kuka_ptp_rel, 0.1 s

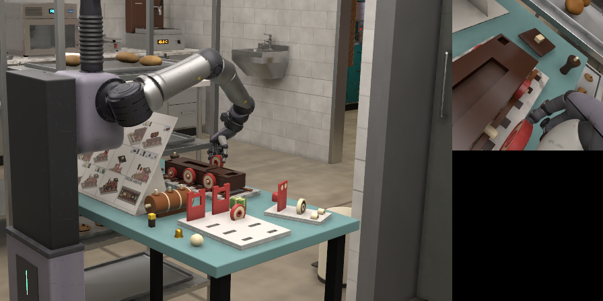R joints 115 1 22 66 5 -62 -79, 506 -13 77, -26 -25 -93, -6 97 -24, 29, tips 12 11 105, 13 66 105, 5 38 53, -8 36 47. Torso joints 828. Base. Camera -942 -1682 615, 65 73 -22, 75 -66 2

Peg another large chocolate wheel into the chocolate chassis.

PTP_REL {A1 -0.22, A2 0.05, A3 0.01, A4 0.04, A5 -0.07, A6 0.22, A7 -0.08}
GRIP(13.3)
